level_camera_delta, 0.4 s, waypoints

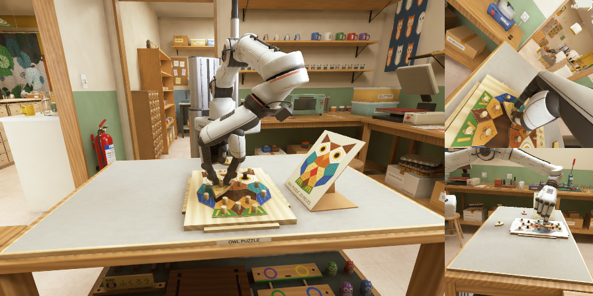R -8 224 496, -2 99 15, -100 -3 8, 0, tips 21 50 176, 23 79 178, 9 63 92, -14 60 82, -31 58 74. Base. Camera 1119, 0 27 96, 100 1 0

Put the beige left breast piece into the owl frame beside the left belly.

R501509500500500498500t500506499i501494498m500499500r500500500l501500500 B500500500
